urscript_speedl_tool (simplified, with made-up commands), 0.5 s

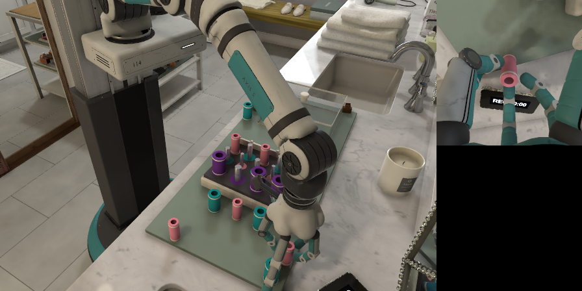R 146 611 428, 0 100 0, 98 0 -20, 32, tips 0 -24 146, 113 -37 129, 14 20 147, -14 19 147, -113 -37 129. Base. Camera 672, 0 62 78, 100 0 0

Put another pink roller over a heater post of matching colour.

speedl(in_tool([-0.001, 0.001, 0.003, 0.00, 0.00, -0.06]), a=5)
rq_move(248)
set_thumb([0.000, 0.025, -0.007])
set_index([-0.006, 0.002, 0.005])
set_middle([-0.013, -0.018, -0.006])
set_ring([0.013, -0.017, -0.006])
set_little([0.006, 0.003, 0.006])
set_base([0.000, 0.000, 0.000])
